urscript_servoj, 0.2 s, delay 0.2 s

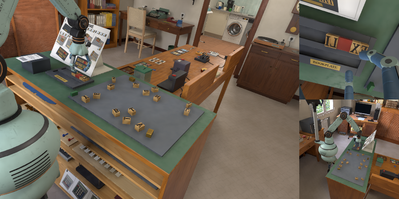R joints 76 30 106 15 42 108, 116 -477 941, 5 -2 -100, -96 27 -5, 101, tips 0 -111 126, 28 16 147, -28 16 147. Torso joints 276. Base. Camera -731 181 1412, 42 -75 -51, -81 -56 14
servoj([1.3268, 0.5161, 1.8477, 0.2697, 0.7340, 1.8884])
rq_move(74)
set_thumb([0.000, -0.111, 0.126])
set_index([0.028, 0.016, 0.147])
set_middle([-0.028, 0.016, 0.147])
set_torso([0.276])
set_base([0.000, 0.000, 0.0000])

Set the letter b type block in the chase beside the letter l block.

servoj([1.5636, 0.4654, 1.9992, 0.2626, 0.6851, 2.2342])
rq_move(75)
set_index([0.028, 0.016, 0.146])
set_base([0.000, 0.000, 0.0001])
